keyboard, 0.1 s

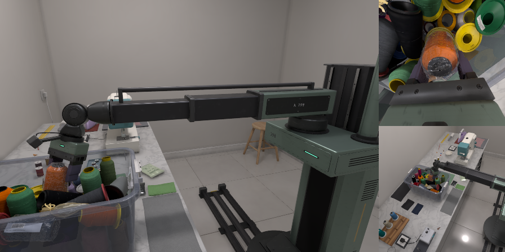R -378 337 574, -22 93 -30, -93 -12 34, 58. Base. Camera 520, 0 31 95, 100 0 0

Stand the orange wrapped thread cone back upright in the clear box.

> f1 s2 i1 q1 x1
